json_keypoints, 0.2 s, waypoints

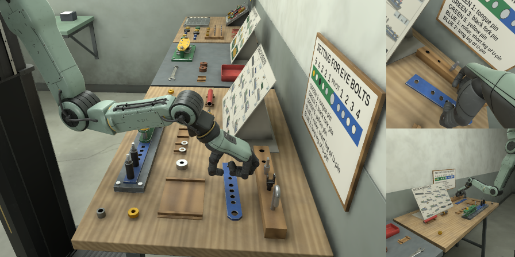R 665 56 49, 0 0 -100, 94 34 0, 29, tips 22 23 129, 22 90 130, 8 52 89, -13 49 79. Base. Camera 824 -647 626, -32 80 -50, 93 36 -1
{"arm": {"points": [664.2, 55.9, 168.8, 641.5, 47.7, 48.7, 687.8, 64.3, 48.9], "thumb": [22.0, 22.6, 128.6], "index": [22.0, 89.6, 130.1], "middle": [7.7, 52.3, 89.3], "ring": [-13.3, 48.7, 79.3]}, "base": [0.0, 0.0, 0.000]}

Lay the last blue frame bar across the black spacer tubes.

{"arm": {"points": [664.4, 56.4, 165.4, 641.6, 48.2, 45.3, 688.0, 64.8, 45.5], "thumb": [21.6, 22.4, 128.4], "index": [21.7, 89.1, 129.7], "middle": [7.7, 52.3, 89.4], "ring": [-13.3, 48.7, 79.4]}}
